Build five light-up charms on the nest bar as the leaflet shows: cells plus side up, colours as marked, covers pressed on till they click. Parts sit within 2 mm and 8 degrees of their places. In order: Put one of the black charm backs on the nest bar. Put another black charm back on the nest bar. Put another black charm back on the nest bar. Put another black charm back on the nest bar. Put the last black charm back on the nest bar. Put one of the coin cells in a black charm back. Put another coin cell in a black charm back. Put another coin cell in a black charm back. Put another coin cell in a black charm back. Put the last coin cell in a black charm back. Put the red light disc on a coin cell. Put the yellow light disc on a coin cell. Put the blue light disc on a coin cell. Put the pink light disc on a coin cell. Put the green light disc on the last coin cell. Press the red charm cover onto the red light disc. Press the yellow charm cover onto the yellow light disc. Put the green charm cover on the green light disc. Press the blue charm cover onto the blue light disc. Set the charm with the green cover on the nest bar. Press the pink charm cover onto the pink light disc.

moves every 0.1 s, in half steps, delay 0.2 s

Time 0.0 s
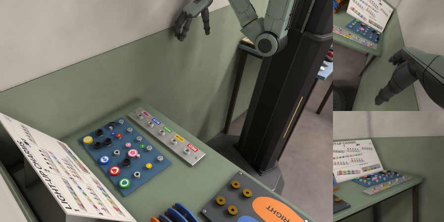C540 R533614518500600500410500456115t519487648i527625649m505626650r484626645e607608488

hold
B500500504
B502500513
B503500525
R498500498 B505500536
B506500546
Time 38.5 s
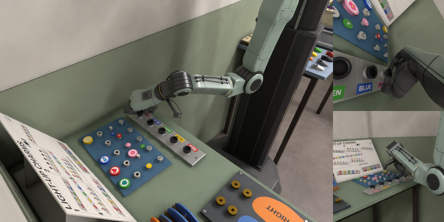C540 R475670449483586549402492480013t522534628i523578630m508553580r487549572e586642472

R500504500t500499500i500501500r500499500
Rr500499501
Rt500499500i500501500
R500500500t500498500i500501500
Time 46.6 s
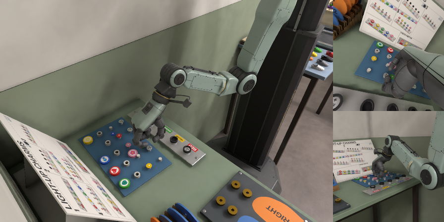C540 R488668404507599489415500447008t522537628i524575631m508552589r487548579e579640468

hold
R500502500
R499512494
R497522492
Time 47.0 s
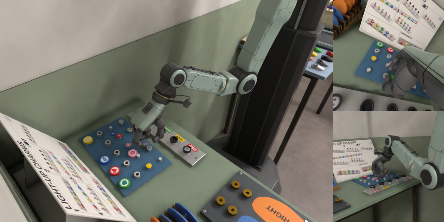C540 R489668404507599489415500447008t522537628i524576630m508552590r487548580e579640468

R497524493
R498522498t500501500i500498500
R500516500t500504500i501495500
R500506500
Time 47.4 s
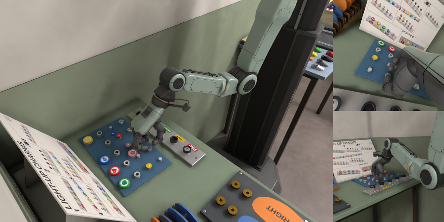C540 R488672403507599489415500447008t522537628i524576630m508552590r487548580e579640468

R500502500i501495500
Rt500499500i500499500
R500502500t500500499i500498499m500500497r500500497
Rm500499496r500500496
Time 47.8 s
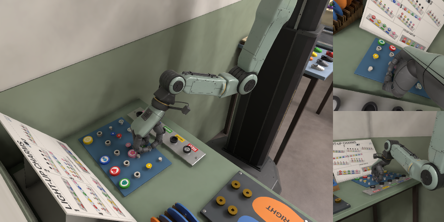C540 R488674402507599489415500447004t522539629i525572631m508552590r487548580e580640469

Rt500503499i500497499
Rm500500496r500500497
Ri500498499r500501497
R500498500m500500497
R500494500m500501498r500501498
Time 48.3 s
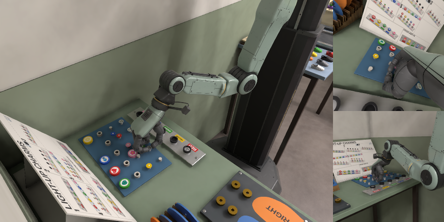C540 R488674402507599489415500447003t522539628i524571631m508552585r487549575e580640469

R500490500
R502486500
R519476507
R540468516
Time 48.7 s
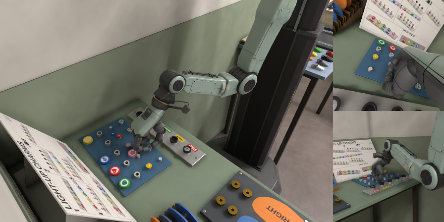C540 R488673402507599489415500447004t522539628i524571631m508553582r487550572e580640468

R569476526
R588490533
R580498532
R561500523
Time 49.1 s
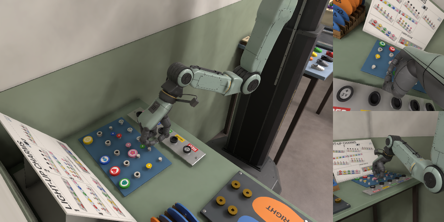C540 R497668406506599489415500447004t522539628i524571631m508553582r487550572e586642472

R533502513
R510502503
hold
hold
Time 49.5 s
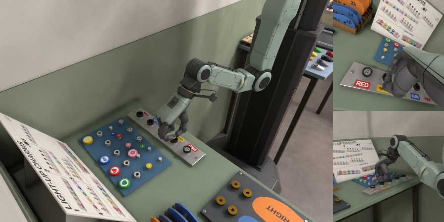C540 R510667411506599489415499447004t522539628i524571631m508553582r487550572e598643478

R502508500
R502516502
R502514500
R500510500t500502499
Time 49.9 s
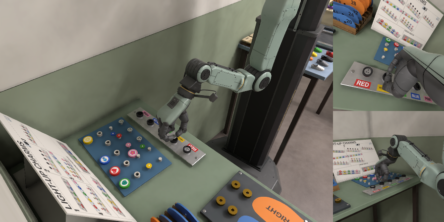C540 R510668411507599489415500447004t522539628i524571631m508553582r487550572e598643478

R500506500t500501500i500499500
R500504500t500499500i500501500
hold
Rt500499500i500502500
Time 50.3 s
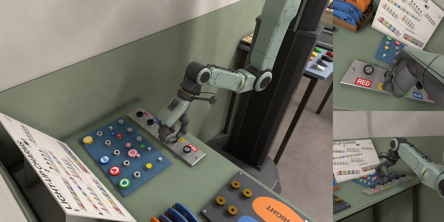C540 R510670411507599489415500447004t522539628i524571631m508553582r487550572e599643479

Rt500498500
Rt500497500i499503500
Rt500496500
R500500500t500497501i499503501
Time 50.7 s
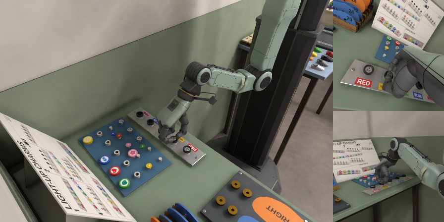C540 R510671411507599489415500447005t522539628i524572630m508553582r487550572e599643479

Rt500497501i499503501
R500494500t500497501i499503501
R496488501
R479482503500506500500t500501500i500501500m500500502r500499502
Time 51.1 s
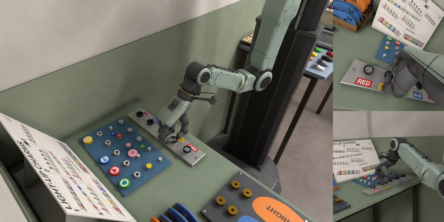C540 R511670411507599489415500447010t522535628i524575630m508553582r487550572e599643479

R457482506500514500500i500499500m500499508r500499508
R432488508500520500500t501500500i500499499r500499507
R414496510502522500500t501502499i501496498m500500503r500500502
R406500511502524500500t500501500i500499500m500500501r500500501
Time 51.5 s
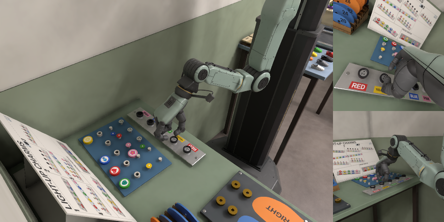C540 R506667412506599489413500452011t522534629i523577631m508553585r487549575e595643477

R409502511500524502500
R426506510500520502500t500502500i500499500m500500498r500500499
R447508507500516502500t500501500i500501500m500500501r500500501
R473504504t500501500r500500501
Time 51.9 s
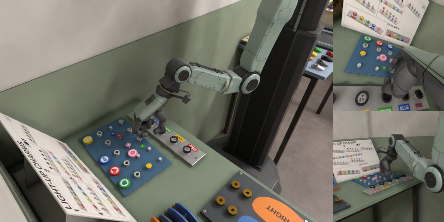C540 R486667414505599488405501468009t522535628i524575630m508552589r487549579e583641471

R494502501i500501500
R500500500
hold
R500502500
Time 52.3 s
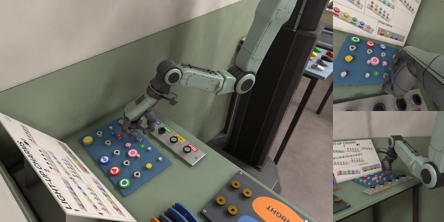C540 R479668415504599488403500474008t522537628i524576630m508552590r487549580e578640469

R497512495
R495522493
R495524495500502500500
R498522498t500501500i500499500
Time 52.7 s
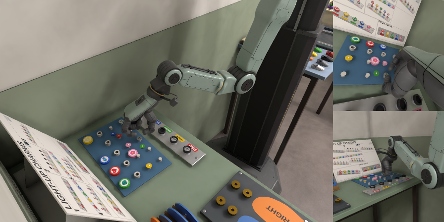C540 R478669415503599488403500474008t522537628i524576630m508552590r487549580e578640469

R500514500t500504500i501495500
R500506500
R500502500t500503500i500495500
Rt500498500i499500500
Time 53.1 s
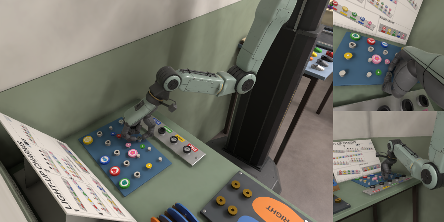C540 R478674414503599488403500475006t522538628i524574630m508552590r487549580e579640469

Rt500499499i500499499m500500497r500500498
Rm500500496r500500496
Rt500502499i500497499
Rt500502500m500500496r500500496
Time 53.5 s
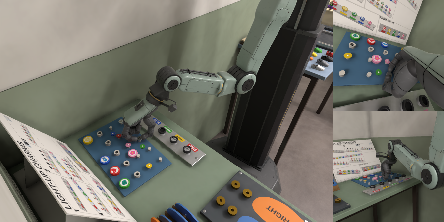C540 R478674414503599488403500475004t522539628i524572630m508552589r487549580e579640469

Rr500501497
R500498500m500501497
R500496500
R500490500
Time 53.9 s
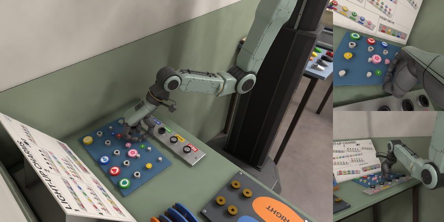C540 R478674414503599488403500475004t522539628i524571630m508552584r487549574e579640469

R504484501
R517474507
R538468516
R563478527
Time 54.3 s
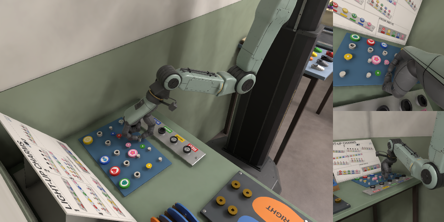C540 R478672414503599488403500475004t522539629i524571630m508553583r487550574e579640469

R582492534
R578498531
R559500523
R531502510
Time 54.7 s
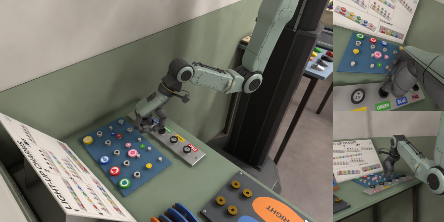C540 R491667420502599488403499475004t522539629i524571630m508553583r487550574e589642474

R508502503t500503499m500500499r500500499
R500502500
hold
Rt500502499
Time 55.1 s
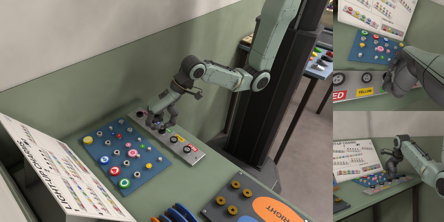C540 R499667423503599488403499475004t522539629i524571630m508553582r487550573e597643478

R502508500
R500516502
R500514502
R500508500i500499500
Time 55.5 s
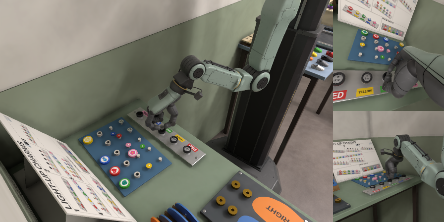C540 R499668423503599488403500475004t522539629i524571630m508553582r487550573e597643478

R500506500t500501500
Rt500499500i500501500
hold
Rt500498500i500501500
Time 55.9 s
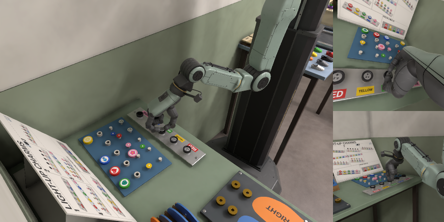C540 R499670423503599488403500475004t522539628i524571631m508553582r487550573e597643478

Rt500498500i500502500
Rt500497501i500503500
Rt500496501i499503500
hold
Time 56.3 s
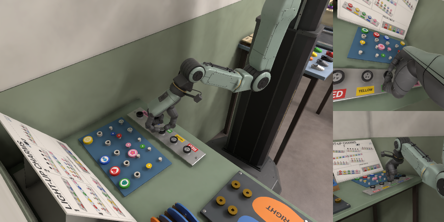C540 R499670423503599488403500475006t522538628i524572630m508553582r487550573e597643478

R500500498t500496501i499502500
R500494498t500496501
R496488499i500501500
R479482503t500501500i500501500m500500502r500500502
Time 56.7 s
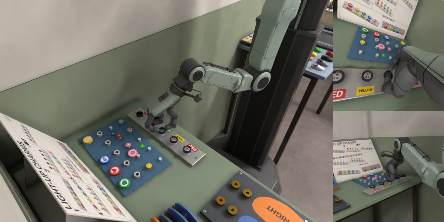C540 R499670423503599488403500475010t522535628i524575630m508553582r487550573e597643478

R459482506i500500501m500499508r500499507
R436488509t500503500i500500501
R418496510t500502499i500497499m500500503r500499503
R409500511t500501500i500499500m499501501r500500501
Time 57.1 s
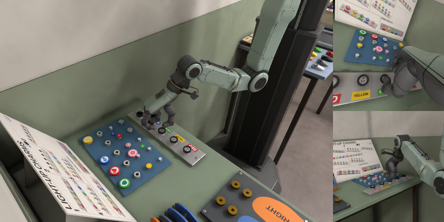C540 R494667424503599488403500475012t522534629i524576630m508552585r487549575e593643476

R411502512i500499500
R430506508t500501500i500501500m500500501
R449508507
R473506504t500501500
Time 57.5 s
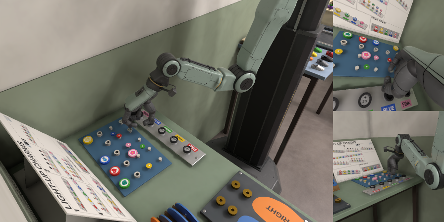C540 R475667426504599488403501475009t522536629i524575631m508553589r487548579e577640472

hold
hold
hold
R499512496
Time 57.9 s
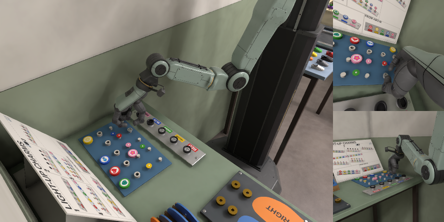C540 R468668427504599488403500475008t522537629i524576630m508552589r487549579e572638471

R495524493
R495526495
R498520498t500501500i500498500
R500514500t500504500i500495500
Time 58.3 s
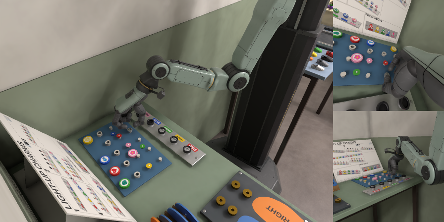C540 R468671426503599488403500475008t522537629i524576630m508552589r487549579e573638471

R500508500t500504500
Ri501495500
Rt500498500i500499500
Rt500500499i500498499m500500498r500500498
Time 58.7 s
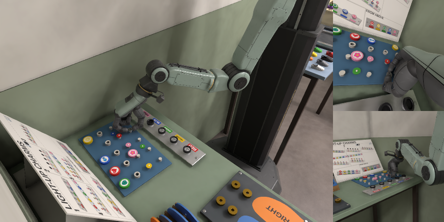C540 R467674426503599488403500475004t522539629i524572631m508552589r487549579e573639471

Rm500500496r500500496
Rt500503499i500497499
Rm500500496r500500497
Rm500500496r500501497
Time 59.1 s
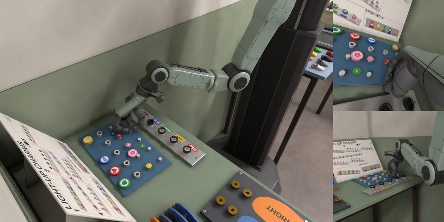C540 R467674426503599488403500475005t522538628i524571630m508553587r487549577e573639471

R500498500
R500494500m500500498r500501498
R500490500
R502484500
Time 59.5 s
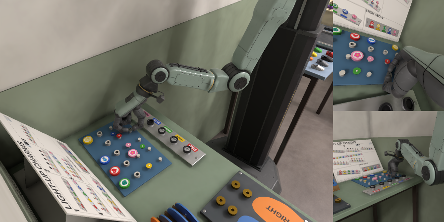C540 R468674426503599488403500475004t522539628i524571631m508553582r487549573e573639471

R515474506
R534468515
R559478527
R576492535
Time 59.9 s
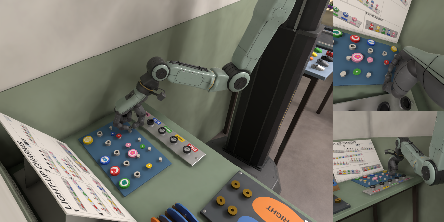C540 R469670426503599488403500475004t522539628i524571631m508553581r487550572e574639471

R572498533
R555500524
R529502512
hold
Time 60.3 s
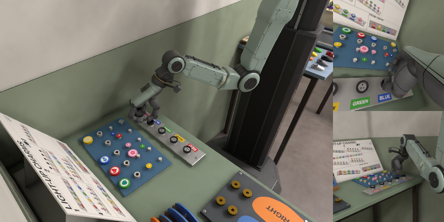C540 R483667433502599488403499475004t522539628i524571631m508553581r487550572e587642476

hold
hold
R502508500
R502514500
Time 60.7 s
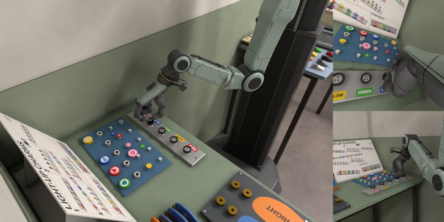C540 R487667435503599488403500475004t522539628i524571631m508553581r487550572e590643477

R500514500
R500510500t500502499i500498499
R500506500t500501500i500499500
R500504500t500499500i500501500
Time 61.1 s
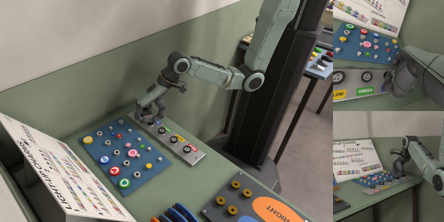C540 R487670435503599488403500475004t522539628i524571631m508553581r487550572e591643477

hold
R500502500t500498500i500502500
hold
Rt500496500i499503500
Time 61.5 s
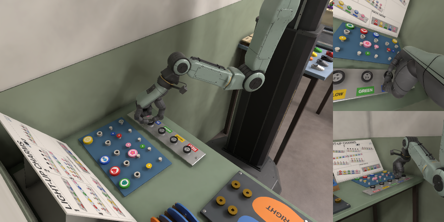C540 R487670435503599488403500475005t522538628i524571631m508553581r487550572e591643477

hold
Rt500497501i499503501
R500500500t500497501i499503501
R500494500i499503501
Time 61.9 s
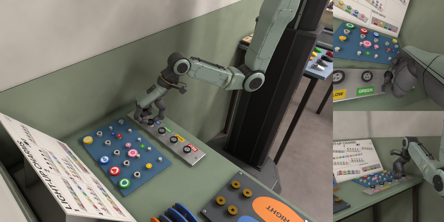C540 R487670435503599488403500475009t522535628i524573630m508553581r487550572e591643477

R496490501
R481484503500514500500t500501500i500502500m500500502r500499502
R463480505500528500500i500499499m500500508r500498507
R441486506502540500500r500499507
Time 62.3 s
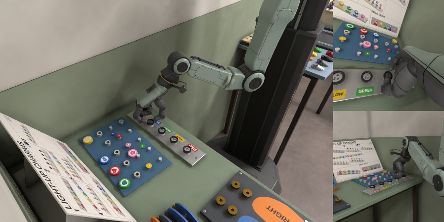C540 R487669435503599488403500475013t522533629i523577631m508553581r487550572e590643477

R424496507502550500500t501502499i501496499m500500503r500500503
R416500508500554500500t500501500i500499500m500500502r500500501
R418502507500552500500m500500501
R432506507502544502500t500503500i500499500m500500499r500500499
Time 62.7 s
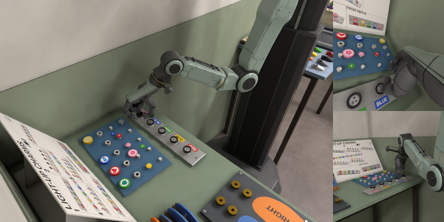C540 R474667436500599488400501504010t522534628i524575630m508552589r487548579e581641473

R453508505502532502500t500502500i500501500m499500500r500500501
R475504503502518502500r500500501
Rm500500501
hold
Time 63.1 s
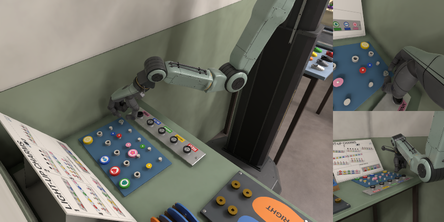C540 R460668438496599488407501536008t522537628i524574630m508552588r487548579e568637467

hold
R496514499
R490524499
R492526499
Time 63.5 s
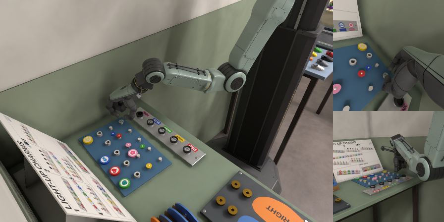C540 R459668438495599489408500539008t522537629i524576630m508552589r487548580e568636467

R496522499t500501500i500499500
R500516500t500504500i500495500
hold
R502502500i501495500
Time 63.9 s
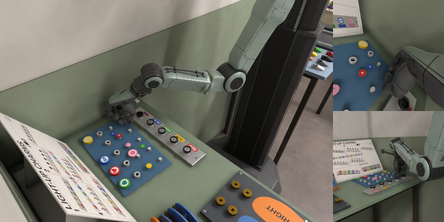C540 R457673438495599489408500539008t522537629i524576630m508552589r487548580e567636467

Rt500499499i500499499
R500502500t500500499i500498499m500500497r500501497
Rm500500496r500500496
Rt500502500
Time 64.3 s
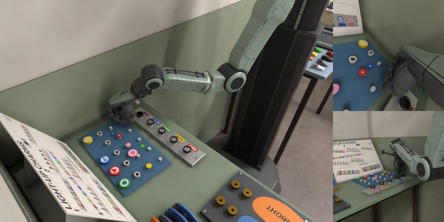C540 R457674438495599489408500539004t522539629i524572631m508552589r487548580e568636467

Rm500500496r500500497
Ri500498499r500501497
R500498500t500502499m500500497r500501497
R500496500r500501498
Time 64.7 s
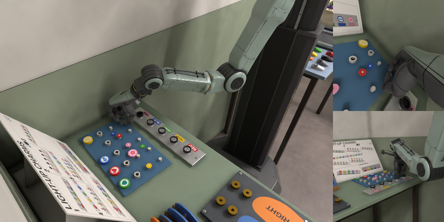C540 R457674438495599489408500539004t522539628i524572630m508552585r487548576e568636467

R500490500
R502484500
R515476508
R532470517
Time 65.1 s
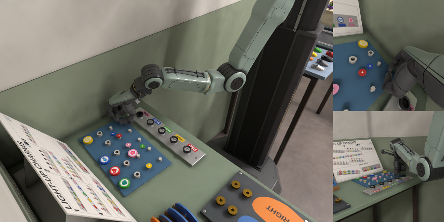C540 R457673438495599489408500539004t522539628i524572630m508552582r487550573e568636467

R555476528
R572490535
R568498532
R553500526
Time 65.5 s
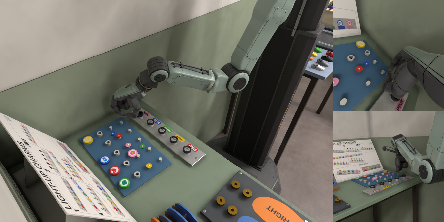C540 R464668441495599489408500539004t522539628i524572630m508552582r487550572e573638469

R528502514
hold
Rt501502500
hold
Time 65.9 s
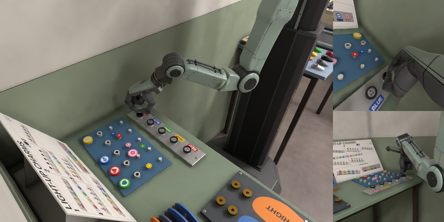C540 R476667447495599489408499539004t522539628i524572630m508552582r487550572e584641474

hold
R500508500
R498516500
R498514500
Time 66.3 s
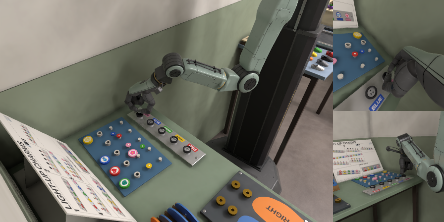C540 R476667447495599489408500539004t523539629i524572630m508552582r487550572e583641474

R500510500i500499500
Rt500501500
R502504500t500499500i500501500
hold
